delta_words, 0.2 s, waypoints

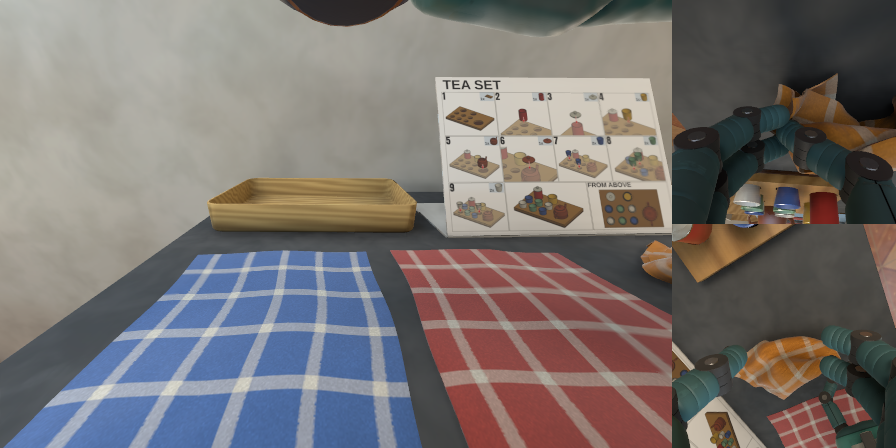R 570 -41 129, 0 100 0, -41 0 -91, 50, tips 0 -34 145, 12 33 147, -12 33 147. L 422 120 99, 51 86 -3, 0 4 100, 0, tips 0 3 144, 12 -5 145, -12 -2 145. Base. Head 0 23. Camera 974, 0 39 92, 100 0 0

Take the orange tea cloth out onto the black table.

R right 0 open 1t500500500i500500500m500500500 L down 5 near 5 tipnear 1 tipleft 1 open 1t500476484i500518490m500519489 B500500500 E500500
